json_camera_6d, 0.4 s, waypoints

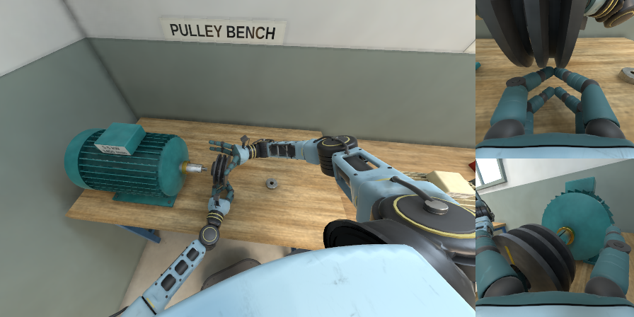R -86 2 621, -93 20 -31, -36 -70 61, 112, tips 19 -93 114, 19 80 125, -19 81 123, -19 -24 129. L -53 119 687, 20 -66 73, 98 16 -13, 0, tips 18 5 130, 19 -8 130, -19 -7 130, -19 6 130. Base. Head -22 52. Camera 1484, 0 -61 -79
{"right": {"position": [-0.086, 0.002, 0.621], "rotation": [0.098, -0.683, -0.724, -0.357, -0.703, 0.615], "gripper": 0.112, "thumb": [0.019, -0.093, 0.114], "index": [0.019, 0.080, 0.125], "middle": [-0.019, 0.081, 0.123], "ring": [-0.019, -0.024, 0.129]}, "left": {"position": [-0.053, 0.119, 0.687], "rotation": [0.032, -0.738, -0.674, 0.979, 0.159, -0.127], "gripper": 0.000, "thumb": [0.018, 0.005, 0.130], "index": [0.019, -0.008, 0.130], "middle": [-0.019, -0.007, 0.130], "ring": [-0.019, 0.006, 0.130]}, "base": [0.000, 0.000, 0.000], "head": [-0.387, 0.907]}

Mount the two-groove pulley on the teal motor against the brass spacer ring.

{"right": {"position": [-0.093, -0.001, 0.617], "rotation": [0.061, -0.720, -0.692, -0.372, -0.660, 0.653], "gripper": 0.112, "thumb": [0.019, -0.093, 0.114], "index": [0.019, 0.080, 0.125], "middle": [-0.019, 0.080, 0.123], "ring": [-0.019, -0.027, 0.130]}, "left": {"position": [-0.059, 0.116, 0.688], "rotation": [0.028, -0.735, -0.677, 0.979, 0.157, -0.130], "gripper": 0.000, "thumb": [0.018, 0.003, 0.130], "index": [0.019, -0.005, 0.129], "middle": [-0.019, -0.003, 0.129], "ring": [-0.019, 0.002, 0.129]}, "base": [0.000, 0.000, 0.000], "head": [-0.396, 0.902]}
